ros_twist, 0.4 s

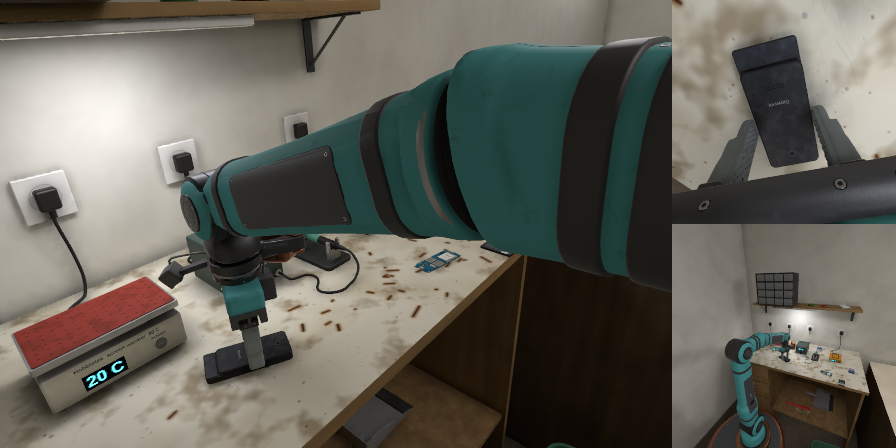R 468 340 24, 0 0 -100, 94 33 0, 54. Camera -16 194 424, 91 2 -41, -1 -100 -8

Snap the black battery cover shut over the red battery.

twist: {linear: {x: 0.001, y: 0.000, z: 0.004}, angular: {x: 0.00, y: 0.00, z: 0.00}}
gripper: {position: 0.068}
